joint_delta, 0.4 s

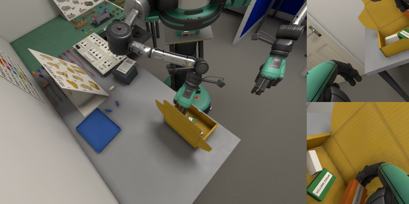R joints 99 26 -107 103 57 -94 106, 495 -87 911, -8 -16 -98, 88 -48 0, 57, tips 15 11 124, 24 83 125, 7 83 125, -10 43 56, -22 42 51. L joints 36 90 -38 132 68 -41 23, 439 242 967, 13 -6 -99, -88 46 -15, 60, tips 15 -9 124, 24 -84 125, 6 -84 125, -10 -40 66, -22 -39 60. Torso joints 267. Base. Camera 811 -163 1559, -49 -9 -87, 3 99 -12

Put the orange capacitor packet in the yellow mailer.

R451487476464454534514485t501513499i499494500m499494499r500500500l501499500 L500501500500500501500499t500500500i500500500m500500500r500500500l500500500 B500500500
